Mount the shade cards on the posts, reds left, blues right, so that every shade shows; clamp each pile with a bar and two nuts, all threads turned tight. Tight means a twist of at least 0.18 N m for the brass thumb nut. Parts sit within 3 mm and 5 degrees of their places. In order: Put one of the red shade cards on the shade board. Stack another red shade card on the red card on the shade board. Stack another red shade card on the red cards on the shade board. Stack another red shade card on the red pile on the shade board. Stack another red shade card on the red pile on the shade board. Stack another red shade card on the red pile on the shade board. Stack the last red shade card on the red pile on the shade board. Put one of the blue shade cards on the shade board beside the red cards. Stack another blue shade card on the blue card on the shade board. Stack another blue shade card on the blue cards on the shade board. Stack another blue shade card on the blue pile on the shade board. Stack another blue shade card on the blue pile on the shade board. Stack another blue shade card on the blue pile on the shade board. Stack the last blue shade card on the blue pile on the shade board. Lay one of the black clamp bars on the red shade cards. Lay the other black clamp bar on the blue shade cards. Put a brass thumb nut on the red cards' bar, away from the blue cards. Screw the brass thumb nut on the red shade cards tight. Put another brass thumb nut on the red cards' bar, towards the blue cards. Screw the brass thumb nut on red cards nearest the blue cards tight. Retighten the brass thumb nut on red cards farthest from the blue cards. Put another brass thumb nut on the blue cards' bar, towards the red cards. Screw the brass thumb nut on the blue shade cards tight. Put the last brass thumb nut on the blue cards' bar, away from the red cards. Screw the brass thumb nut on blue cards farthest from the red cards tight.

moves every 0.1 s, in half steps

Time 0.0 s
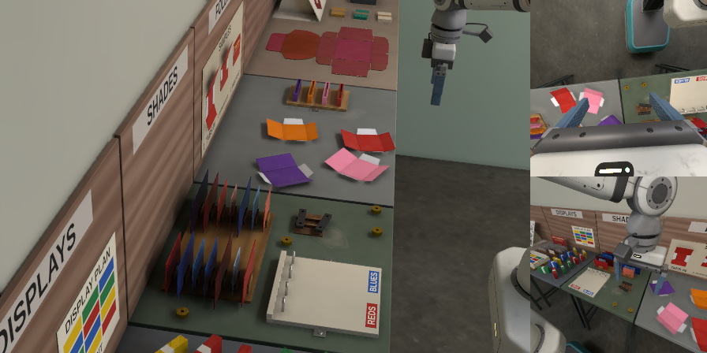C531 R608685666500600500481500402110e652607586

hold
R500496500
R500484500e500484500
R500468500e500466500
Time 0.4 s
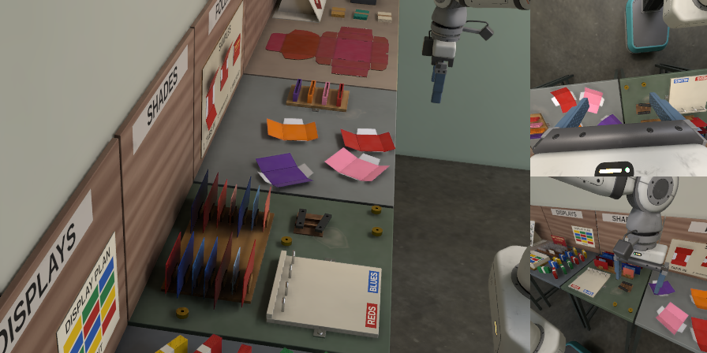C531 R608683666500600500481500402110e652606586

R500454500e500456500
R500446500e501456497
R500448500e501458497
R500454500e500458500
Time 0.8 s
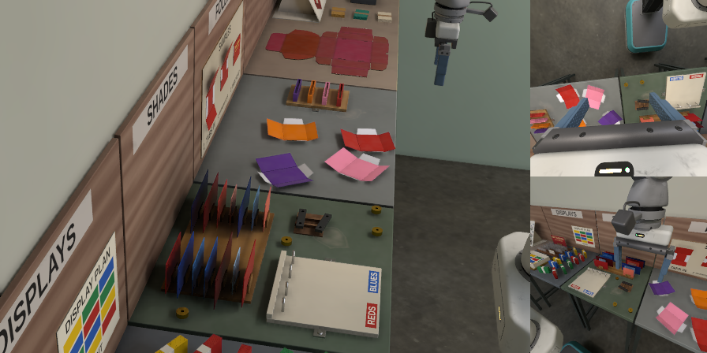C531 R608672666500600500481500402110e652597585

R500460500e500458500
R500460500e500458500
R500460500e500458500
R500458500e500458500
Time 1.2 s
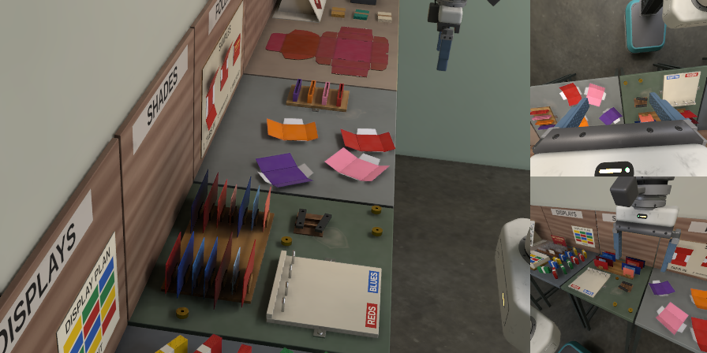C531 R608663666500600500481500402110e652588585

R500458500e500458500
R500464500e498458501
R500478500e499466503
hold
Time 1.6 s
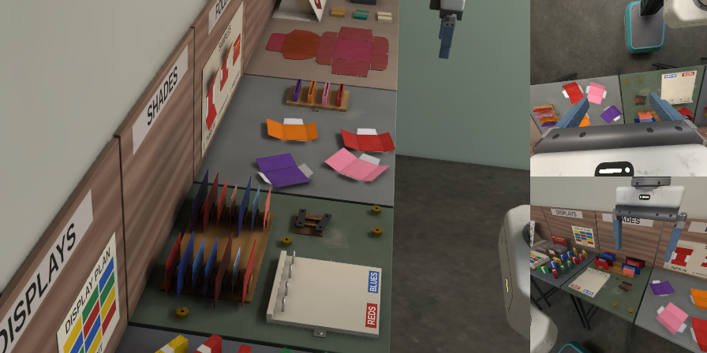C531 R608657666500600500481500402110e652580586

hold
hold
hold
hold
B503500501
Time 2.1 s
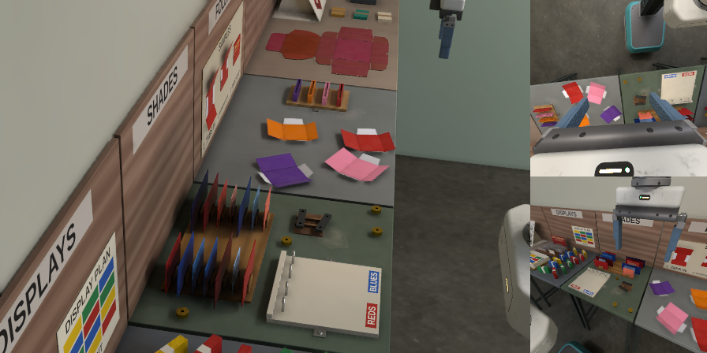C531 R608657666500600500481500402110e652580586

B511500503
B523500506
B532500510
B536501513
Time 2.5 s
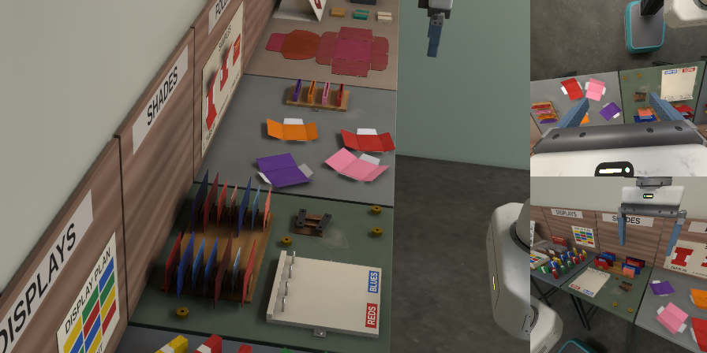C531 R600657667500600500482500402110e643580587

B533500514
B524501511
B512501508
hold
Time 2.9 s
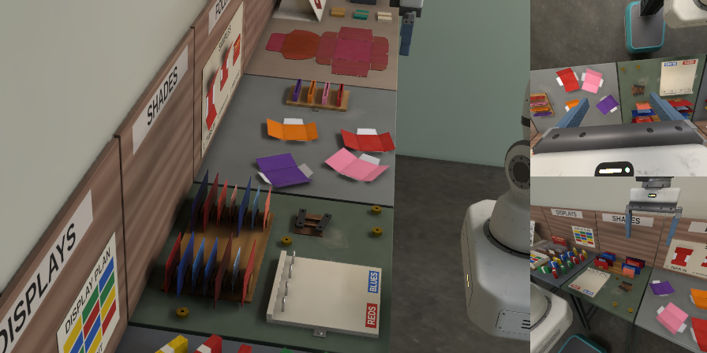C531 R586658668500600500484500401110e633580589

hold
hold
hold
R494504494499506498460 B500500500
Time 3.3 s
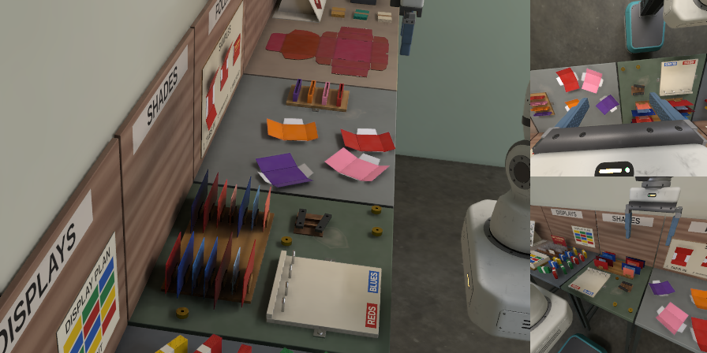C531 R587657668500600500484500401110e632580589

R488508488497512499460
R470518478496520498460
R456526470495528496460
R445536459492534495460
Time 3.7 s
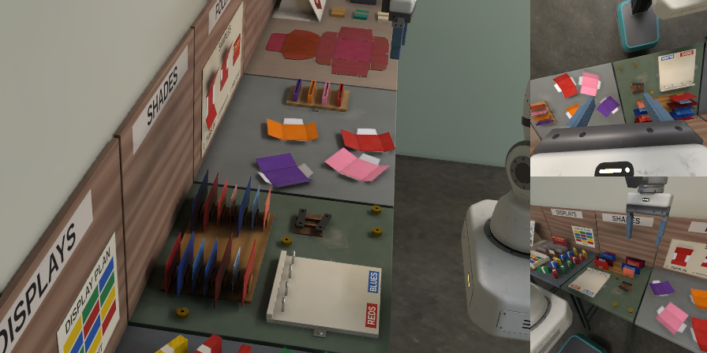C531 R581661664502600498470498405082e630580590

R436544452491536496460
R429552447492536495460
R426556447492534495460
R425558445493530497461
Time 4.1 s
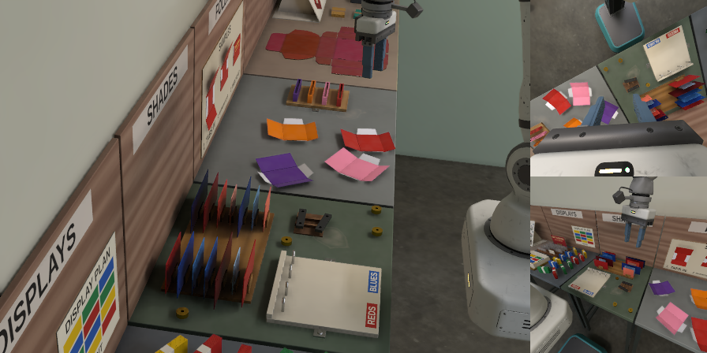C531 R567671653504600491446495416046e623582593

R425558445493528497500
R425558445493528497500
R425558445493528497500
R425560445495526499500
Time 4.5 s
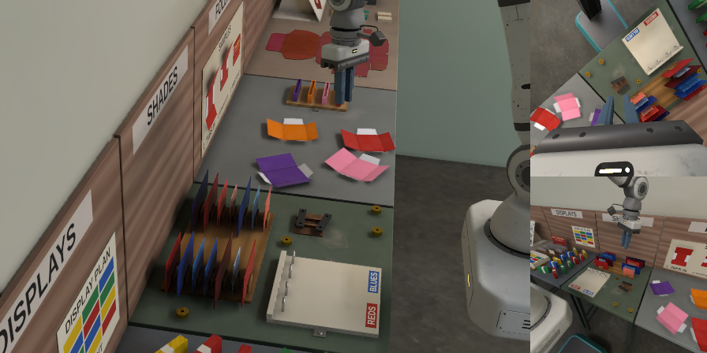C531 R551684641505599486430493429016e613585596

R426560447495526499500
R426560447495526499500
R424560448493526497500
R424562448493526497500
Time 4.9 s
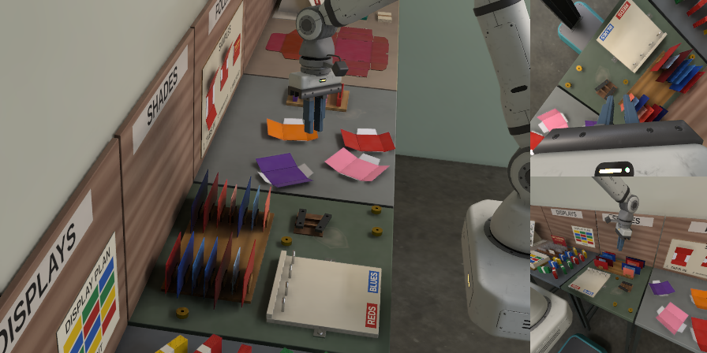C531 R535697630504598481418492444016e600591599

R426562447495526499500
R426562447495528499500
R426560447493528497500
R426562447493530497500
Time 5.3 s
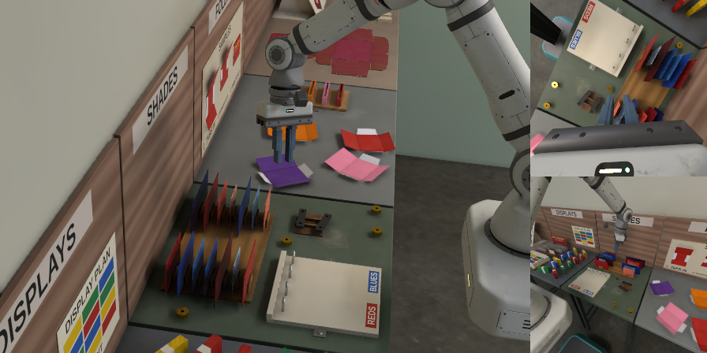C531 R519710618502597476408493462016e586600599

R427562448493530497500
R431562451493532497500
R433560454493534497500
R440554459493536497500
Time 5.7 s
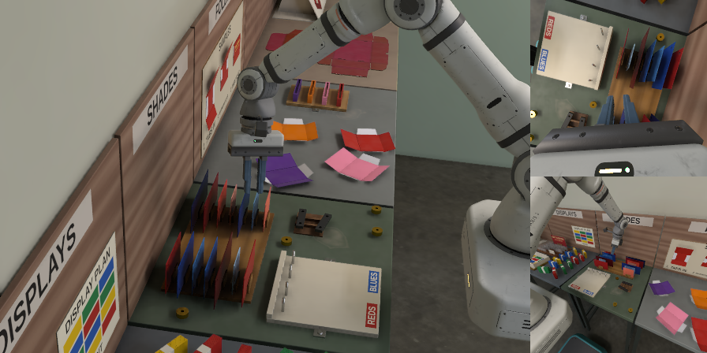C531 R504724607499596471401495485016e573610598

R451548464493536497500
R463542473493534497500
R474538483493532497500
R484542489495522499500
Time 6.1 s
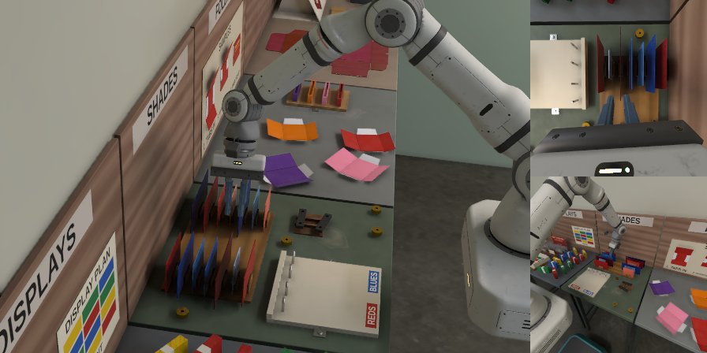C531 R496733601495595468400498508016e566618598

R493548492497512499500
R496542498
R500530500498502501500
hold
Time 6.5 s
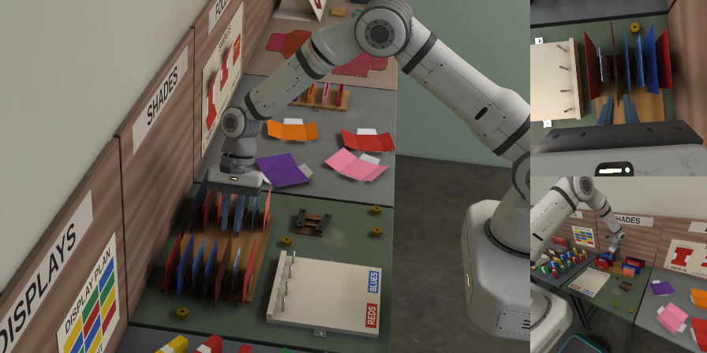C531 R494742600493594466401499516016e562623599

R503504501500500500500
hold
R500500500
hold
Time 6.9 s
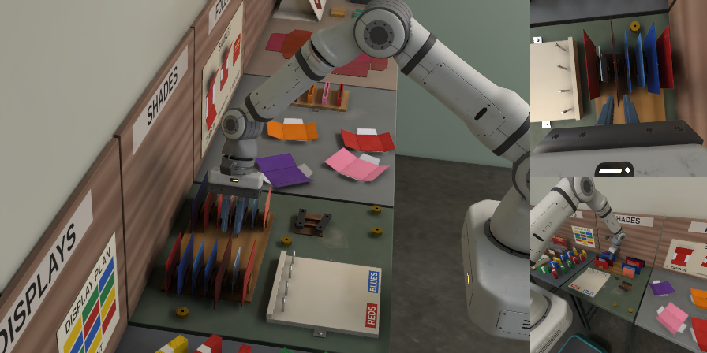C531 R494743600493594466401499516016e562623599

R500504500
R499512498
R499528498
R500540500
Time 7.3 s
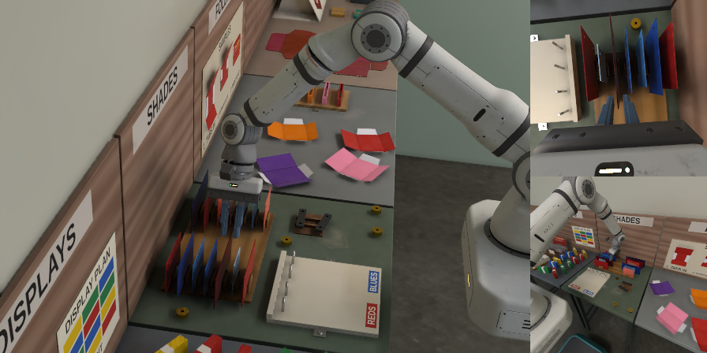C531 R494747600493594466401499516016e561625599

R504546500
R506542499
R504526500
hold
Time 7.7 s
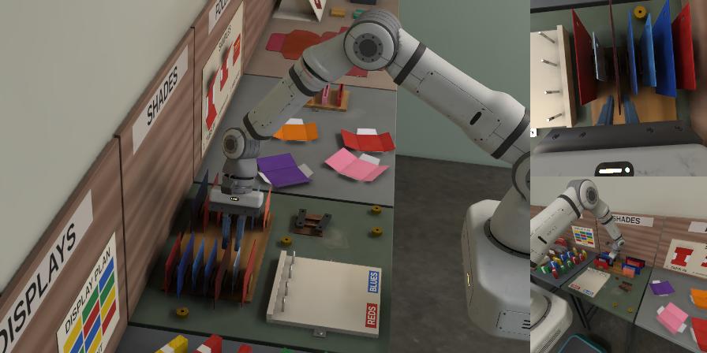C531 R494754600493594466401499516016e558630600

R500500500
R500500500500500500484
hold
hold
hold
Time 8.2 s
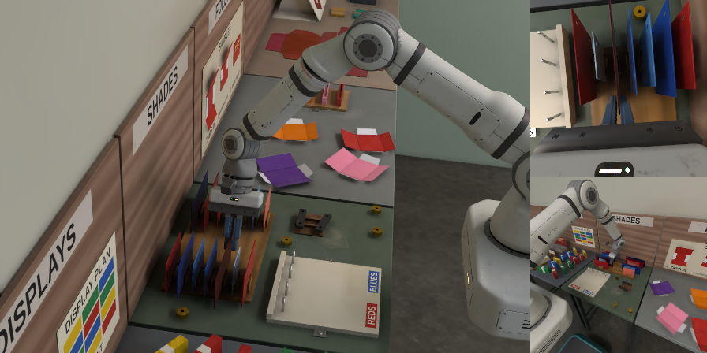C531 R494754600493594466401499516002e558630600

R502498499
hold
R504496500
R503484501
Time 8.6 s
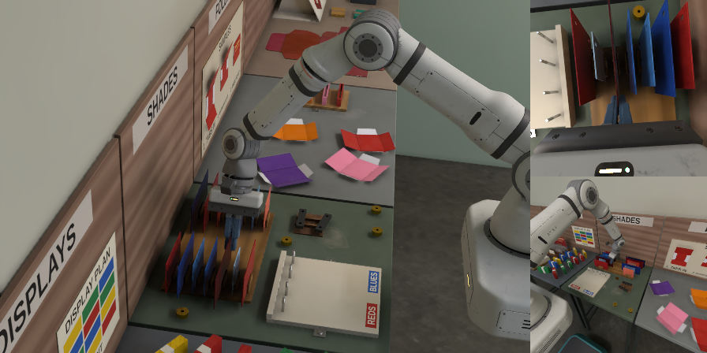C531 R494754600493594467401498517002e558630600

R503464501
R503434498
R503418498499502498500
R508422493493508492500
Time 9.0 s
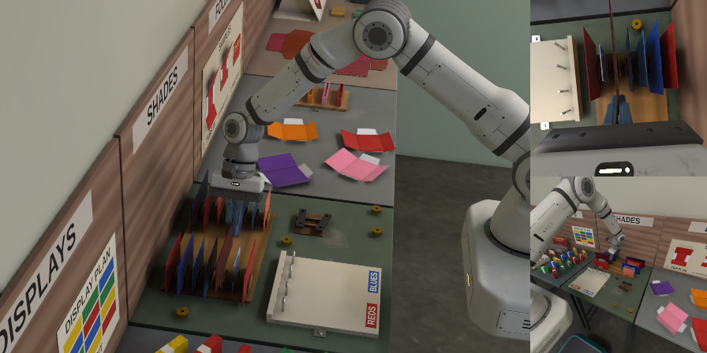C531 R495742600493594466401499517002e562623599

R515436491487514489500
R522454487482518485500
R529466482480522482500
R532476479479524480500
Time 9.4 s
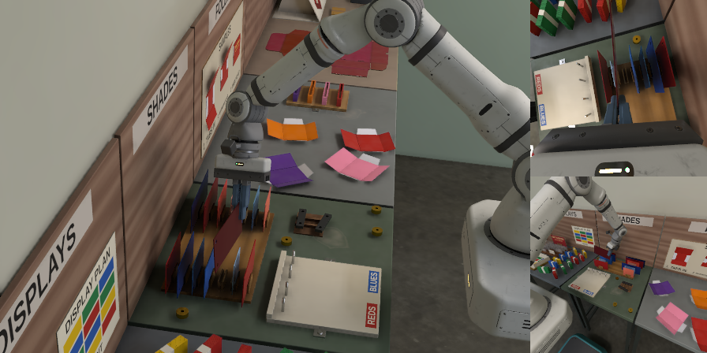C531 R498732598497591458404509527002e566618599

R536480478476524479500
R541482475476524479500
R545484473477524481500
R548488471477524481500
